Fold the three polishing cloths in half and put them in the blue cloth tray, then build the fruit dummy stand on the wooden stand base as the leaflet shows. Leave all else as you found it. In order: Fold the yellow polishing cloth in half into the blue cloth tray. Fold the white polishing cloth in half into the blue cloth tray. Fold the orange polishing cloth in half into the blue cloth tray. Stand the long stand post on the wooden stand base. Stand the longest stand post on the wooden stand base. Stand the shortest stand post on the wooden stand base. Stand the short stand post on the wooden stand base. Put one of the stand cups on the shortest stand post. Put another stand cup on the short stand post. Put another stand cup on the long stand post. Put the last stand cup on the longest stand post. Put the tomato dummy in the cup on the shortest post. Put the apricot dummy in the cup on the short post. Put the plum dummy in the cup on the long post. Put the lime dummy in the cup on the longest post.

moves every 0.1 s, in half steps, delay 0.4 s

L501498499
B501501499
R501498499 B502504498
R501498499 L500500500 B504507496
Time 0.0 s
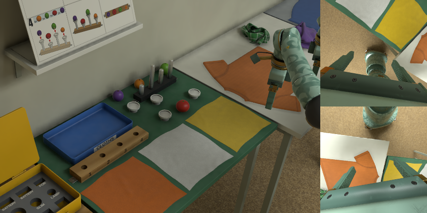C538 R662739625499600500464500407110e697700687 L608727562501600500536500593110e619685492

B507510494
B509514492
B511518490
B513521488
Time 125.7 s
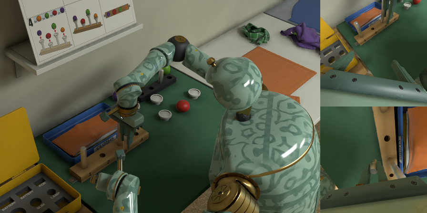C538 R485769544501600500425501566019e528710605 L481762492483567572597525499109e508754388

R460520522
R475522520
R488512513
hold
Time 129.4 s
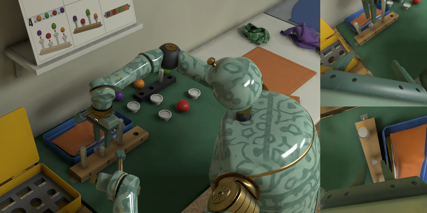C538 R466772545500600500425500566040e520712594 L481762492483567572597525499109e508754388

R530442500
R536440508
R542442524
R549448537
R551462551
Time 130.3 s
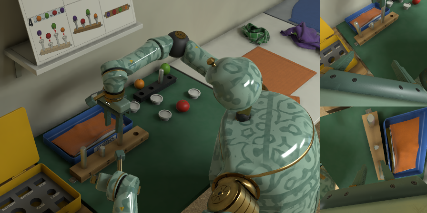C538 R477755549499600500425500566040e527702602 L481762492483567572597525499109e508754388

R548500581
R545504581
R543504582
R542506583
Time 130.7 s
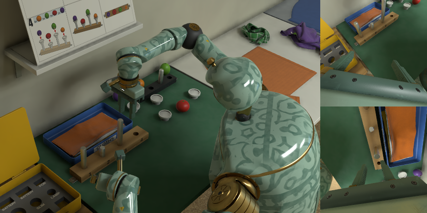C538 R487752564499600500425500566040e540701614 L481762492483567572597525499109e508754388

R539508583
R539510583
R540508585
R540508585
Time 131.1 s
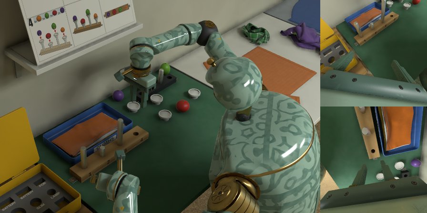C538 R496752581499600500425500566040e555703624 L481762492483567572597525499109e508754388

R542510583
R539510583
R535510584
R529510587
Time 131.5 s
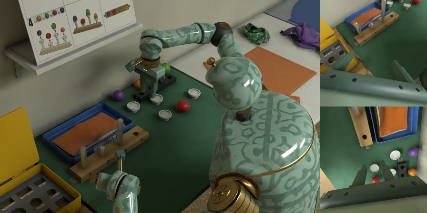C538 R504754598499600500425500566040e569707631 L481762492483567572597525499109e508754388

R524512588
R519512590
R516514590
R514516592
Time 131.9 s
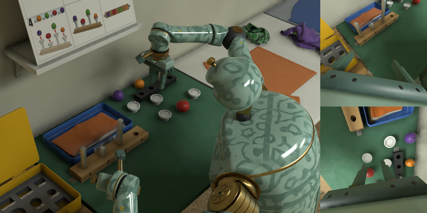C538 R512756616499600500425500566040e582712633 L481762492483567572597525499109e508754388

R513516593
R509516591
R506518588
R502520581
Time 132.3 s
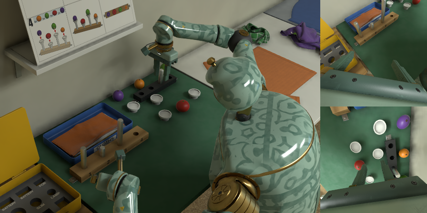C538 R516759634500600499425500566040e588715634 L481762492483567572597525499109e508754388

R500522569e477490499 Le499500501
R497526551
R497524532
R499516517
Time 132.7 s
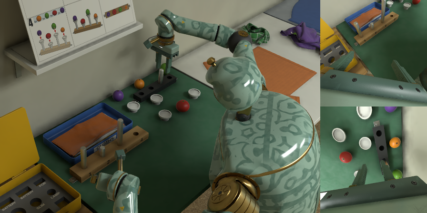C538 R518762653500600499425500566040e587716634 L481762492483567572597525499109e508754388

hold
hold
hold
R500506500
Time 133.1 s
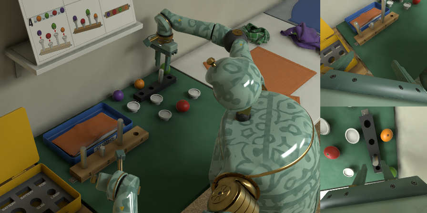C538 R517768664500600500425500566040e583715634 L481762492483567572597525499109e508754388

R500512500500500500497
R503520500
R501524499500500500496
R501528499
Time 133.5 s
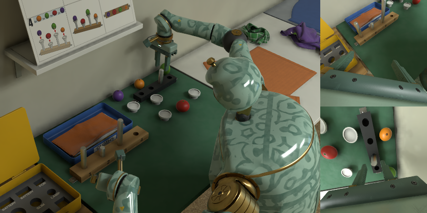C538 R517768665500600500425500566040e583715634 L481762492483567572597525499109e508754388

R500526500
R501520501
R500512500
hold
